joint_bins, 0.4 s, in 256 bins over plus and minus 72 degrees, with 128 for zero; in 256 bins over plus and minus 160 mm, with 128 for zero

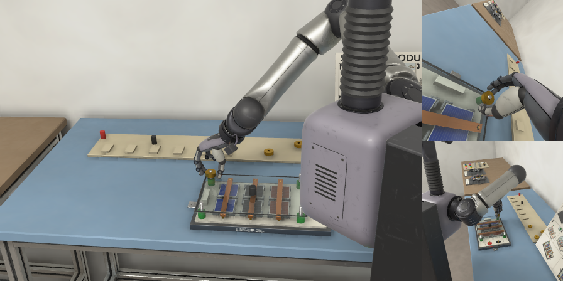R joints 124 30 35 119 45 34 -84, 487 -52 55, 3 1 -100, 94 33 3, 32, tips 13 17 105, 20 62 105, 5 61 105, -9 34 55. Torso joints 792. Base. Camera -361 642 694, 69 -57 -45, -65 -75 -5

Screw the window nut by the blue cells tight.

129 127 126 127 128 122 125 101 128 128 128 128 128 128 128 128 128 128 128 128 128 128 128 128
